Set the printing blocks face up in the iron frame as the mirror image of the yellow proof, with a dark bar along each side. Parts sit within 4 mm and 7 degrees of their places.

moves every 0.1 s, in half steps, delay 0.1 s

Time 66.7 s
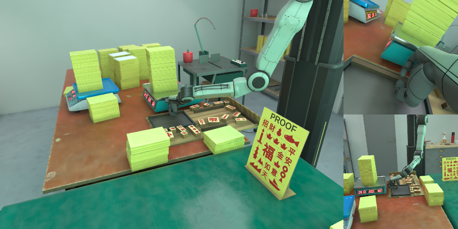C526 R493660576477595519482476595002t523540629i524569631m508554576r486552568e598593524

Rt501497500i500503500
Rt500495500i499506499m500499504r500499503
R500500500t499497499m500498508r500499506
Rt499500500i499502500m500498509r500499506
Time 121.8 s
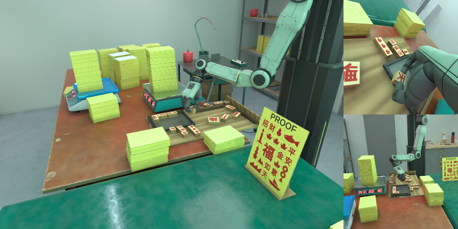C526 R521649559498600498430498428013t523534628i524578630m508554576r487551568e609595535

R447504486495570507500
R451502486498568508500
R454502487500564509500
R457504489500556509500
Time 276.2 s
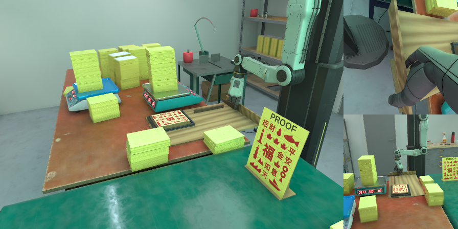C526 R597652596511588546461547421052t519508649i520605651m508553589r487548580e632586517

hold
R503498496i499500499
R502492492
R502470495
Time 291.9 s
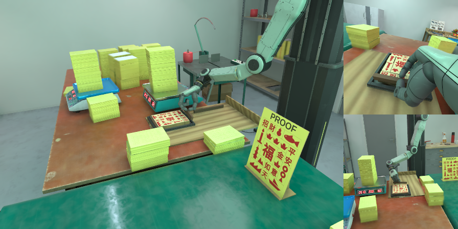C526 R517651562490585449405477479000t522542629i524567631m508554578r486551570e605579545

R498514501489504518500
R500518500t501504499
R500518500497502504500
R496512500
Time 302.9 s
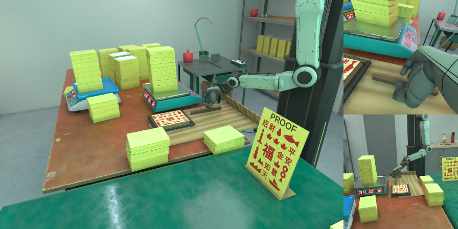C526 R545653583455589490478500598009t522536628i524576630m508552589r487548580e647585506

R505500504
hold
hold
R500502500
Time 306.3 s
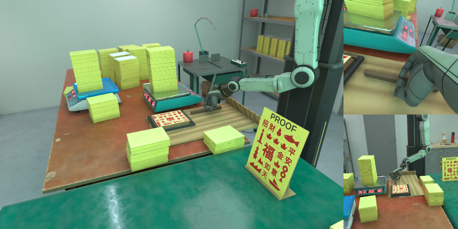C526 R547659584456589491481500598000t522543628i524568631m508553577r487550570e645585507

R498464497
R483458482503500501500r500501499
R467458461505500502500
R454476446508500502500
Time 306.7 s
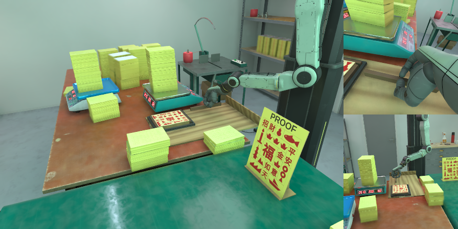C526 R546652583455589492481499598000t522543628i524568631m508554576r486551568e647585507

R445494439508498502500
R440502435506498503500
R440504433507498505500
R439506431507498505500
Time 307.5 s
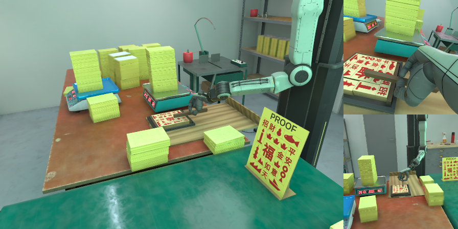C526 R519650554452587504480485597000t522543628i524568631m508554576r486551568e640586518

R429504423509498504500
R445502439506498503500
R462502457503498501500
R478502473500498500500
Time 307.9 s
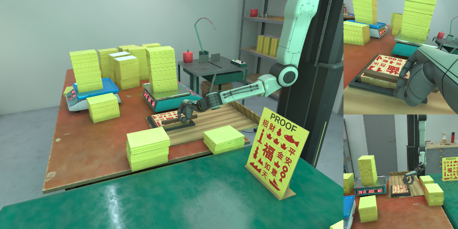C526 R504651538449585511480476595000t522543628i524568631m508554576r486551568e624586517

R488500486500498500500
hold
hold
R500500500
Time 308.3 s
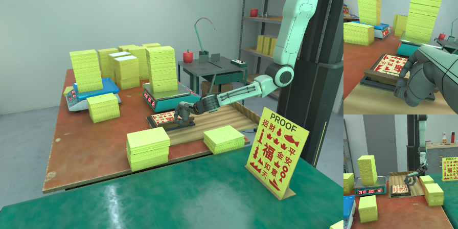C526 R501651534449585511480476595000t522543628i524568631m508554576r486551568e620586516

hold
R500502500
R500510500497496502500
R500518500
R502522499498498501500
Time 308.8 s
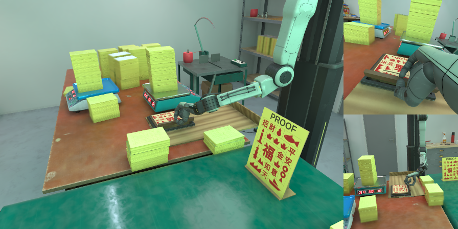C526 R500652533448585509478477595000t522543628i524568631m508554576r486551568e620586517

R499516503
R496508509
R495502512
R496498514499500498500
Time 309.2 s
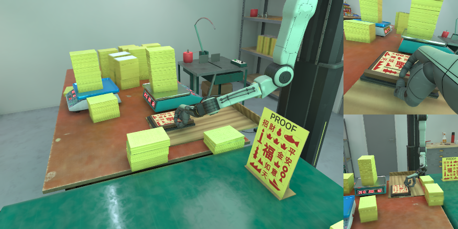C526 R500656534448585508478477595000t522543628i524568631m508554576r486551568e620586517

R497498511
hold
R501500502502500499500
R500502500503500496500
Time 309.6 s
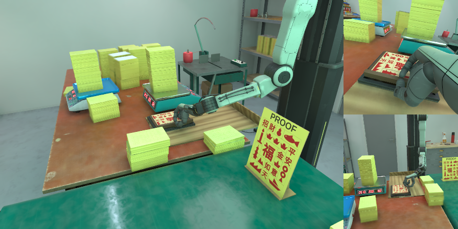C526 R499655536448585507477478595000t522542628i524568631m508554576r486551568e619586517

R499504498502500495500t500504499i501495497
R499506498502500495500
R497506499503500496500
R496502497
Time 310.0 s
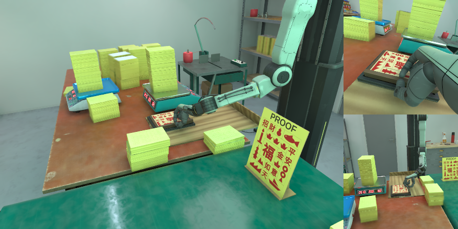C526 R499656536451587509477478595000t522542629i525568631m508554576r486551568e618586516

R494500497
R492500498499500498500
R495500498
hold
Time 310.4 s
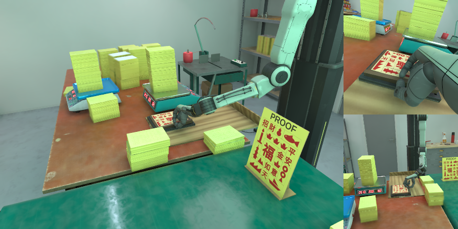C526 R498657536452587509476477595000t522542629i525568630m508554576r486551568e616585516

R499500498501500502500
R500502500500500504500t501502499i500498499m500500501r500500501
R500506500498500505500t501503499i500497499m500500502r500499502
R503508501497500504500m500500503
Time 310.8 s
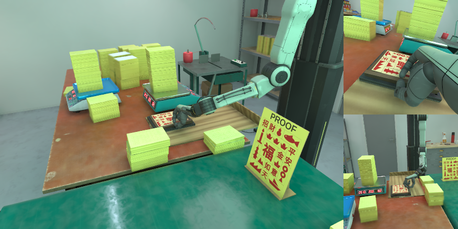C526 R498657535451587509477477594000t522542629i525568630m508554576r486551568e616585516

R503504501497500504500r500499502
Rm500499502
Rt500502499i500499499m500500501
R500502500t500501500i500499500m500500499r500500499
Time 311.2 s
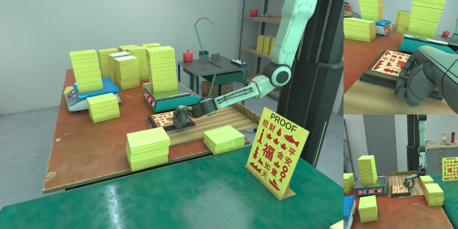C526 R498658535449585508477478595000t522542629i525568630m508553579r487550570e617585516

Rt500499500i500501500
hold
Rt500498500i500502500
Rt500498500i499503501
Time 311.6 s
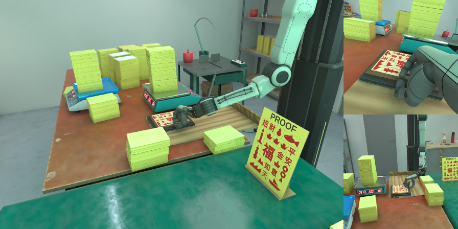C526 R498658535449585508477478595000t522541629i525568630m508553579r487550570e617585516

Rt500497500i499505501
Rt500498500
Rt500499500i499504501
hold
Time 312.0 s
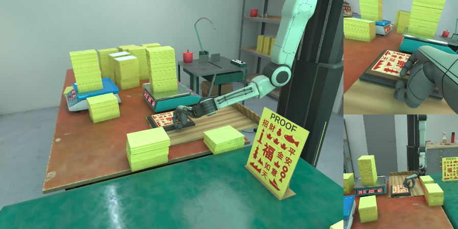C526 R498658535449585508477478595005t521539629i524572630m508553578r487550569e617585516

R500494500
R500482500
R498476501i500501500m500500503r500500502
Rt501501500i500500499m500499506r500499506
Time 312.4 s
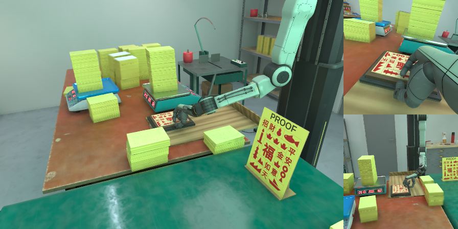C526 R498655535449585508477478595006t521538629i524574631m508553579r487550570e618586516

R500496500i500499500m500500507r500499507
Rm500500507r500499506
Rm500500503r500499504
R500482500m500500503
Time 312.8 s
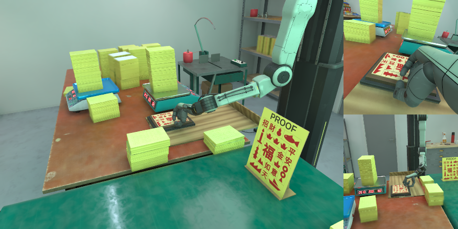C526 R498654536449585508477478595005t522539629i524573631m508553587r487549577e618586517

R500446500r500500502
R502438499t500500499
R502466499
hold
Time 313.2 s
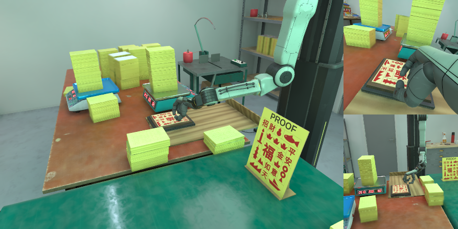C526 R499644535449585508477478595004t522539629i524573631m508553589r487548580e621586517

R498500501
hold
Rt500500501i500501501m500500501
Rt500492510i499511511m499499511r500499504
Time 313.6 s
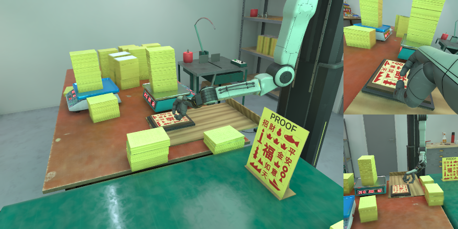C526 R498644536449586508477478595005t522539628i524573631m508553589r487548580e621586517

Rt500477519i499529519m498514538r499499524
Rt501458518i499542516m497540554r497527556
Rt500459508i504534506m498563544r497569558
Rt498474500i505519498m499553520r498569536
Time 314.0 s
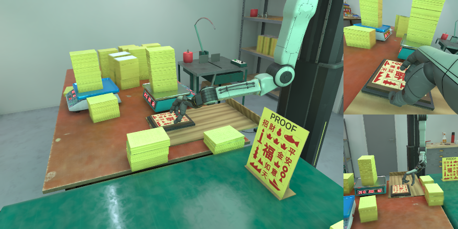C526 R498644536449585508477478595071t523506650i522613652m506578640r485560626e621586517

Rt497488498i504508498m500529503r500543508
Rm500515500r501517498
Rr500510498
Rr500507499
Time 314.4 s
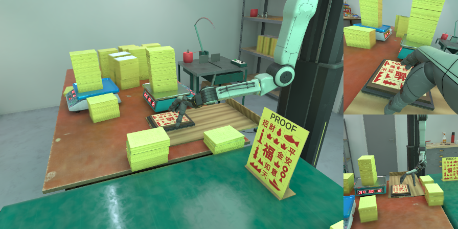C526 R498644536449585508477478595115t520487648i527624649m505623650r484621646e621586517

R505496497495496496500t500503501i500496501m500494500r500496500
R517484493481486487500t500506501i500492501m500490500r500490500
R525474491472478483500t500509501i500490500m500489500r500488500
R531468485472472479500t500510501i500491500m500490500r500489500
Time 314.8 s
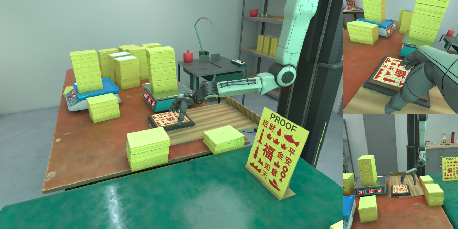C526 R501642534454589496470488595106t520492649i527618650m505617650r484617645e624586518

R536464475475468475500t499510500i500491500m500490500r500490500
R538462465476466474500t500510500i500490500m500489500r500490500
R548458455479458471500t500509500i500489500m500489500r500490500
R561450441483450466500t500509500i500490500m500489500r500489500
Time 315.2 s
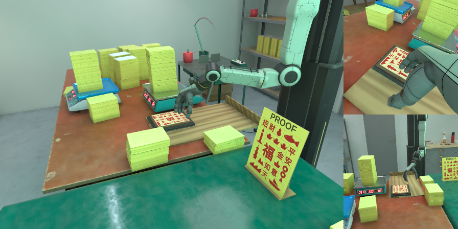C526 R510634526475592470447513584080t520505649i527605650m505604650r484604645e630586519

R570448429490444466500t500509500i500490500m500489500r500489500
R572448420497444470500t500509500i500490500m500489500r500489500
R574450415501444474500t500509500i500489500m500489500r500489500
R574452411507446480500t500510500i500489500m500494500r500494500
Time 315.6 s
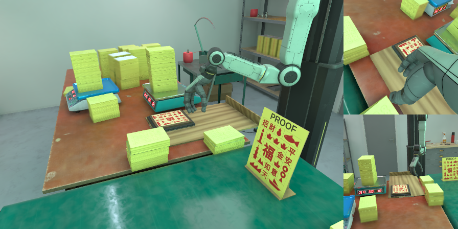C526 R527623510511592462423532556056t520516649i527592650m505589650r484589645e629586519

R575454410511450487500t500510500i500494500m500495500r500495500
R576456411513452490500t500510500i500495500m500496500r500496500
R572462416513456495500t500502499m500497499
R566466422513462502500t500505498i500494499m500496499
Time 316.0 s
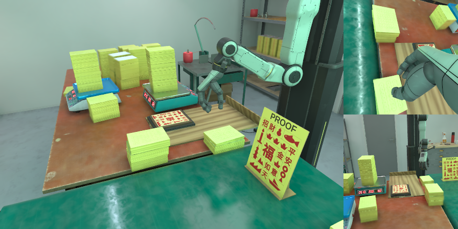C526 R545613491530593480410534527035t520528649i527582650m505582650r484582645e631586519

R564470425510466506500t500503500i500499500m500499500
R559472430508470507500t500502500i500499500
R554474433509472509500t500505500i500498500m500499500
R555476435508474509500t500501500i500501500m500501500
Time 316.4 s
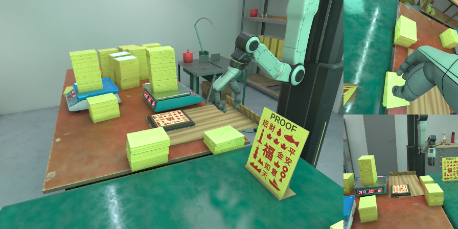C526 R558606476527596496404527506030t520531648i527580650m505580650r484581645e634586520

R554476437506474510500
R553476438507476512500m500501500
R551478439506478515500
R551480439504478516500
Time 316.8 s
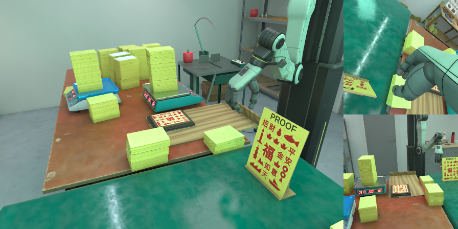C526 R570600462517598506402518488030t520532648i527581650m505581650r484581645e634586522

R551480439503478517500
R549478440503480517500
R550480442501480518500
R552480441499480519500
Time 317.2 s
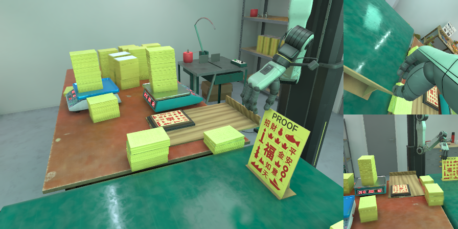C526 R580596449501599511404504473030t520532648i527581650m505581650r484581645e633586521

R552480441499480519500
R551482444499482519500
R548484446497484520500
R543486453495486519500
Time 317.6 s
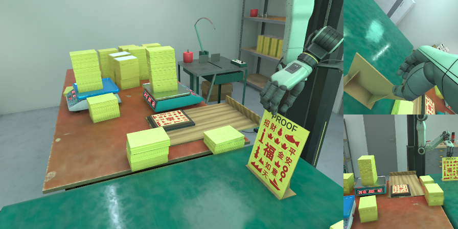C526 R591591437484598510409489459030t520532648i527581650m505581650r484581645e631586518

R532490466494490515500
R517494481498494508500
R507498492
hold
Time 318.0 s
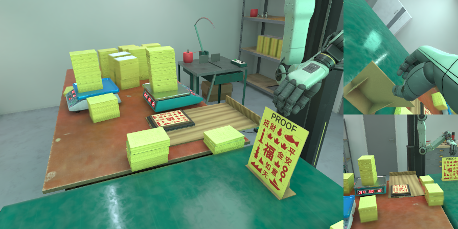C526 R597589430473596506414479454030t520532648i527581650m505581650r484581645e632586516

hold
hold
hold
R495526498498502501500
R491550496497506499500
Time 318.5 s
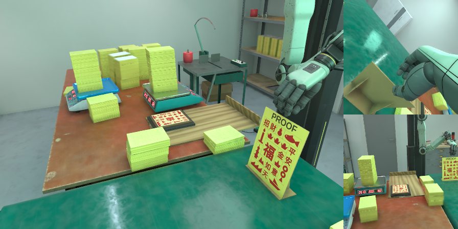C526 R597589430474596506414480454030t520532648i527581650m505581650r484581645e632586516

R491552496499506498500
R494544497500504500500
R496532497498504501500
R499522498
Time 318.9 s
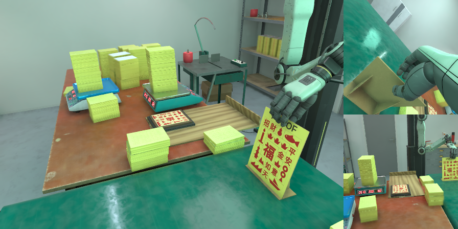C526 R595600429474596507412480457030t520532648i527581650m505581650r484581645e631586520

R499510498
Rt500501500i500498500m500499500r500498500
Rt500504500i500495500m500495500r500495500
R500500500i500495500
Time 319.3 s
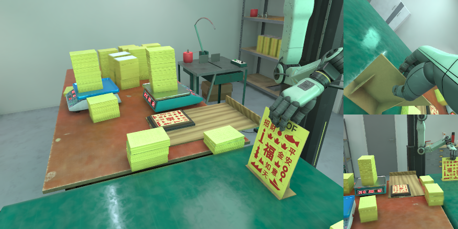C526 R595603429474596506412479458030t520532648i527580650m505581650r484581645e631586521

Rt500504500i500494500m500495500r500495500
Rt500503500i500494500m500495500r500495500
Rt500503500i500494500m500495500r500495500
Rt500504500i500494500m500495500r500495500
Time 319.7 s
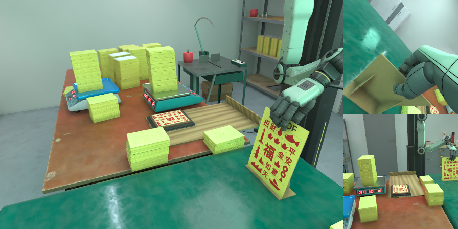C526 R595603429474596506412479458018t520537648i527573650m505574650r484574645e631586521

Ri500494500m500495500r500495500
Rt499504500i500494500m500495500r500495500
Rt499504500i500494499m500495500r500495500
Rt500504500m500495500r500495500
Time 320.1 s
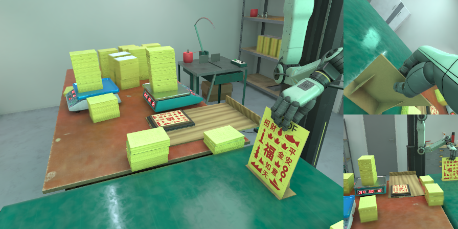C526 R595603429474596506412479458007t520541649i527566650m505568650r484568645e631586521

Rt500504500i500499500m500495500r500496500
Rt500503499i500497499m500500499r500495500
Rt501506498i500494498m500500499r500496500
Rt501510497i500492497m500500499
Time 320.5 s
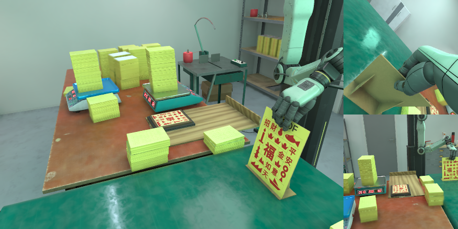C526 R595603429474596506412479458001t519544649i527564650m505563650r484562646e631586521

Rt501510497
Rt501510497i499491497m500498499r500498499
hold
Rt501510497r500497499
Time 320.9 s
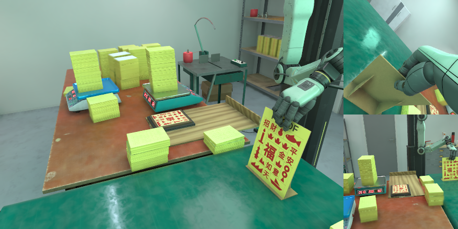C526 R595603429474596506412479458000t520545648i527563650m505563649r484560646e631586521

Ri500492497
hold
R500496500
R500480500
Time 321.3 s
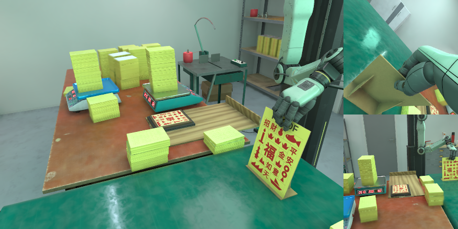C526 R595603429474596506412479458000t520544648i527562650m505562648r483559646e631586521

R498462501
R487450505499504507500
R473450513499510514500
R456470524500516521500
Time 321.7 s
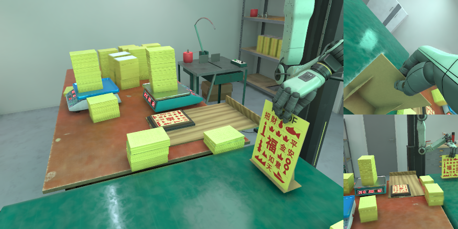C526 R592594429471595506412475460000t520544648i528562650m505562648r483559646e631586518

R441490533499522526500
R436502541500526528500m500499500r501497499
R437504547501528527500
R439502550500530525500
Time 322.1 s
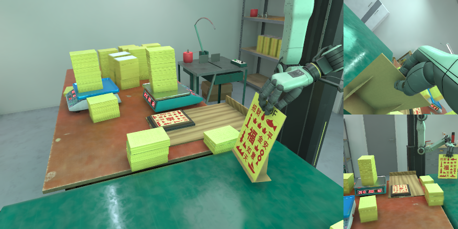C526 R579592438455589512412459476000t520544648i528562650m505562649r484559646e631586520

R438504553502530524500
R438504558504530523500
R439504564505532520500
R441502570506534519500
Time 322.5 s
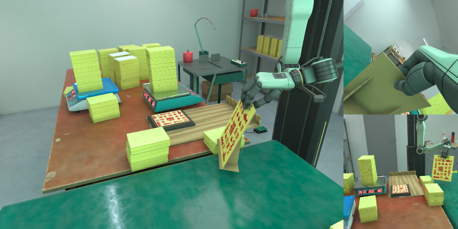C526 R565592450445580525417445495000t520544648i528563650m505562649r484559646e632586523

R441502574505534518500
R445504577505534513500
R449504581506534510500
R455502587504534507500
